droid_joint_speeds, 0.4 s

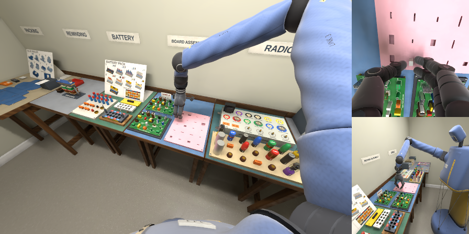R joints 117 25 -127 107 -60 17 14, 746 -118 875, 0 0 -100, -90 44 0, 17, tips 0 -20 176, 15 19 178, -15 19 178. Torso joints 603. Base. Head -7 43. Camera 139 -15 1424, 72 -9 -68, -12 -99 0

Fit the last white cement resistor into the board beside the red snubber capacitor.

[-0.03, 0.00, 0.00, 0.00, 0.01, -0.03, 0.00, 0.91, 0.000, 0.004, -0.001, 0.000, -0.004, -0.001, 0.000, -0.003, 0.000, 0.000, 0.000, 0.000, 0.000, 0.00, 0.00]
